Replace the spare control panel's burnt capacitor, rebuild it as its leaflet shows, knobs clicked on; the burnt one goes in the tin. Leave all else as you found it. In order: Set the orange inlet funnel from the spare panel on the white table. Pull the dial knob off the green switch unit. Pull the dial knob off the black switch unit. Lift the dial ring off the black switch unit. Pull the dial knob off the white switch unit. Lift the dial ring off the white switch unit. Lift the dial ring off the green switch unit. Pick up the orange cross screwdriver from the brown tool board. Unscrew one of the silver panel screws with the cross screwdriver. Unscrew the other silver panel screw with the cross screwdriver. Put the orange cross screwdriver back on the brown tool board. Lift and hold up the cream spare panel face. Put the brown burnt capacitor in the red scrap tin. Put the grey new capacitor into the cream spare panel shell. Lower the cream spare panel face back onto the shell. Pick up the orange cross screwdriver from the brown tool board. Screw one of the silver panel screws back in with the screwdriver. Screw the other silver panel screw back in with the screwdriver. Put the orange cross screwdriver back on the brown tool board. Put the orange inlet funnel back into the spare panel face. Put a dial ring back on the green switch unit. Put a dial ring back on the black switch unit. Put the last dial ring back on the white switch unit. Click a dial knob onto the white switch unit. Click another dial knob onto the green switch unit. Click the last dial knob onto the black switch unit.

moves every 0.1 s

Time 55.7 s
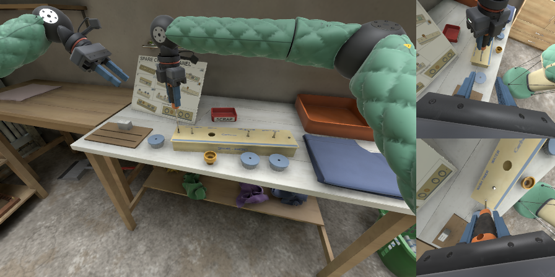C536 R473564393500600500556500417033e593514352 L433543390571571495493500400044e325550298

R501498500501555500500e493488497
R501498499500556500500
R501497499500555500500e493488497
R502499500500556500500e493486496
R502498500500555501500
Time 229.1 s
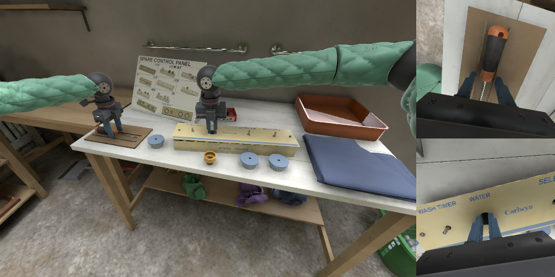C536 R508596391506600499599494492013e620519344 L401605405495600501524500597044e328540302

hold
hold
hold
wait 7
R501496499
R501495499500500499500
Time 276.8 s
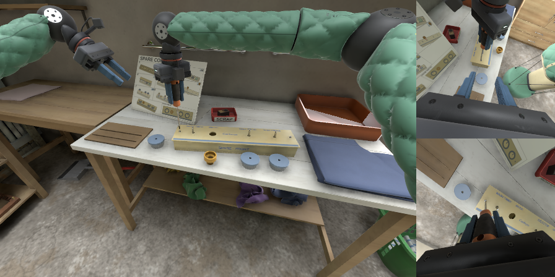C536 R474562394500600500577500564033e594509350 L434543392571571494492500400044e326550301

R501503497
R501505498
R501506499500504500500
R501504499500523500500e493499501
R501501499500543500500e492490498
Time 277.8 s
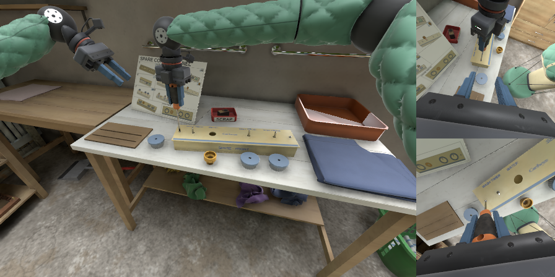C536 R474565394500600500585500447033e592499347 L434543392571571494492500400044e326550301

R501501499500556500500e488485495
R501501499500556500500
R501501499500555499500e486483494
R501501499500555499500e484481493
R501501499501555499500e483481492
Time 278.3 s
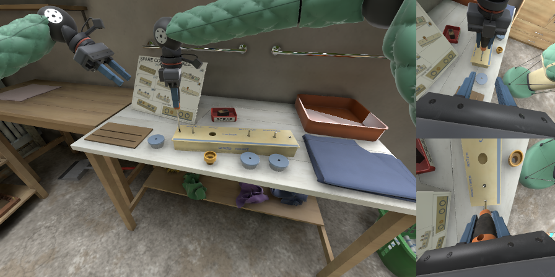C536 R474565394500600500498500400033e588488341 L434543392571571494492500400044e326550301

R501501499501555499500e483481491
R501501499500555499500e481481491
R501501499500556499500e479480490
R502501499501555499500e479481489
R502501498501556499500e477480488
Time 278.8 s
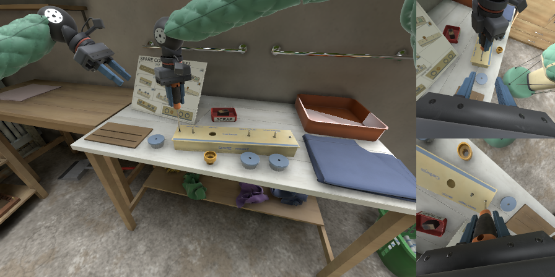C536 R474565395500600500414500450033e581475334 L434543393571571494492500400044e326550301

R501501498500555499500e474480487
R501501498500556499500
R501501498500556499500e469481486
R501501498500556499500e467480484
R501501498501555499500e465482484
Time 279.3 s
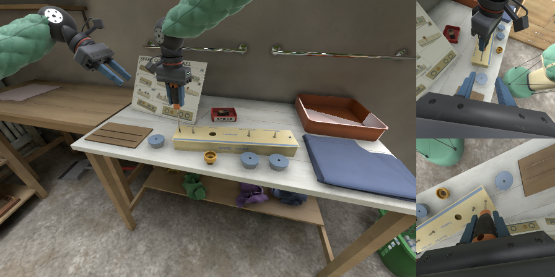C536 R474565394500600500412500548033e569462324 L434543393571571494492500400044e326550301

R501501498501555499500e463484484
R502501499500552499500e463487485
R502501499500534499500
hold
hold
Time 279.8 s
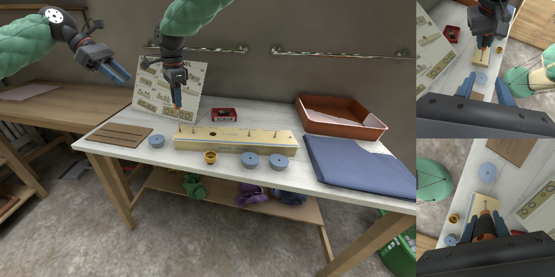C536 R475565394500600500455500589033e559454315 L435543393571571494492500400044e327550301

hold
R501497498500493499500e504512513
R500493498500484499500e518520523
R500493498500469499500e533533534
R501496499500455500500e533537536
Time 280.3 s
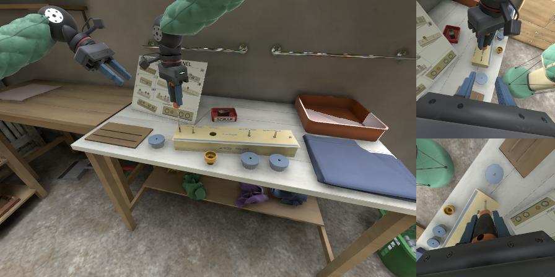C536 R474564394501600500427500569033e568459322 L435543393571571494492500400044e327550301

R502498499500447501500e525535531
R501498498500445500500 L501498498
R500499498500444500500e516533525
R501499499499445500500e513532523
R501498499499445500500e511531522
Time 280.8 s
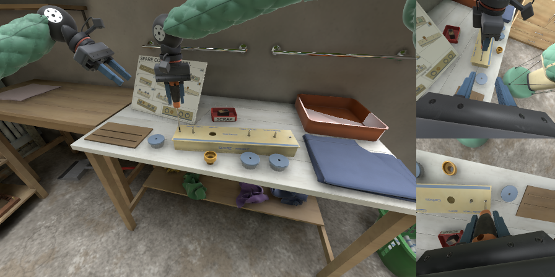C536 R475564394500600500404500473033e581474333 L435543392571571494492500400044e326550301

R502499499500445500500e510531521
R502499499500444500500e508531519
R502499499500445500500
R500499499500445500500e505530517
R501499499500444500500e503528516
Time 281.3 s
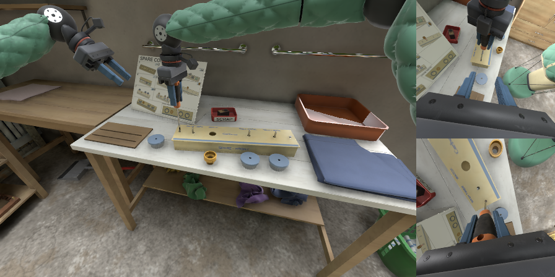C536 R475564394500600500475500403033e589488341 L434543392571571494492500400044e326550301

R501498499500445500500e502527515
R501499499500445500500e501528514
R500499499500445500500e499526513
R500499499500444500500
R501498500500445500500e499525512
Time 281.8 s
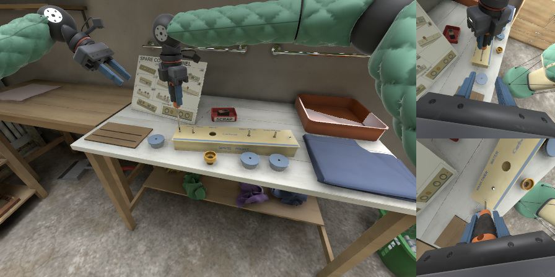C536 R474564394500600500571500430033e592500347 L434543392571571494492500400044e326550301

R501499500500444500500e498524511
R500498499500445500500e497523510
R500499499500443500500e496524510
R501498499500444500500e496522509
R501499499500448500500
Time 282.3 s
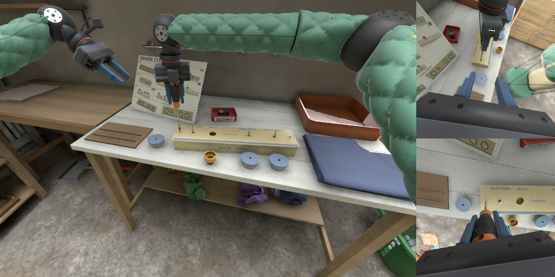C536 R474564394501600500597499525033e593510350 L434543392571571494492500400044e326550301

R501502499500466500500e496517507
R500505498500489500500
R501504498500518500500e494499501
R501502499501543500500e494491498
R502501499500555500500
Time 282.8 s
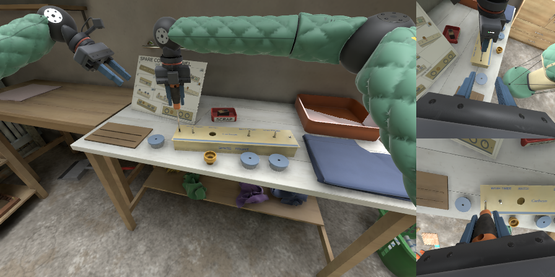C536 R474565394500600500600500505033e594511351 L434543392571571494492500400044e326550301

R501501499500559500500e492488497
R502501499500559500500
R501501499500558499500e491483495
R501501499500558499500
R501501498501558499500e489483495
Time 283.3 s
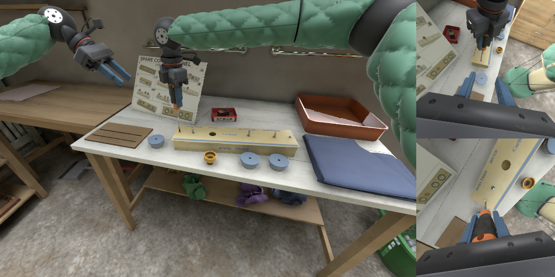C536 R474565394500600499552500414033e592501347 L434543392571571494492500400044e326550301

R502501498501559499500e489482494
R502501499500558500500e488482494
R501501499500557499500
R501501498500558499500e483480492
R501501498501556499500
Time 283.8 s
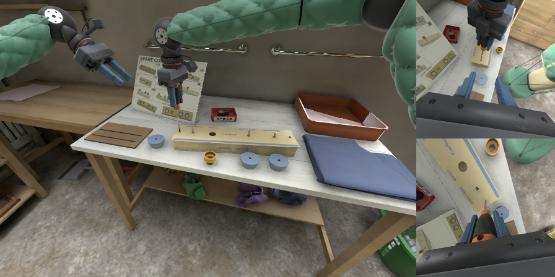C536 R475565394499600500450499413033e589489342 L434543392571571494492500400044e326550301

R501501498500558499500e482480491
R501501498500559499500
R500501498500558499500e478479490
R500501498500556499500e475478489
R500501498500558499500e474479488
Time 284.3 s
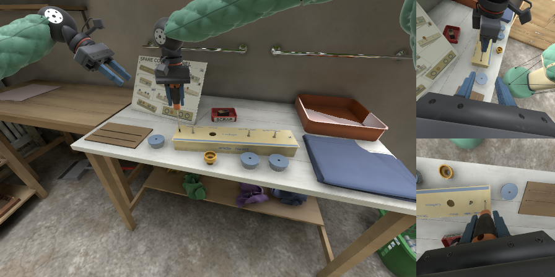C536 R474565394500600500400500503033e581475334 L434544392571571494492500400044e326550301

R500501498500558499500e473480487
R501501499500557500500e472481487
R501501499500558500500e469481486
R501501499500554499500
R501501499501536499500e474490492
